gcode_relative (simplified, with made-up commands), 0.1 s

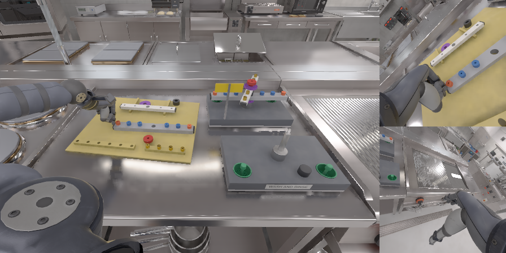R 458 -329 351, 0 0 -100, 100 0 0, 96, tips 15 -12 123, 21 106 124, 4 106 125, -13 107 122, -28 104 102. L 348 677 39, 1 0 -100, -84 -54 -1, 0, tips 21 -44 80, 17 -47 124, 6 -44 75, -10 -40 66, -23 -38 59. Base. Head 41 39. Camera 114 57 499, 58 51 -64, 66 -75 0

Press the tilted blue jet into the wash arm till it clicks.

T2 G91 G1 X-1.0 Y-0.8 Z-3.8
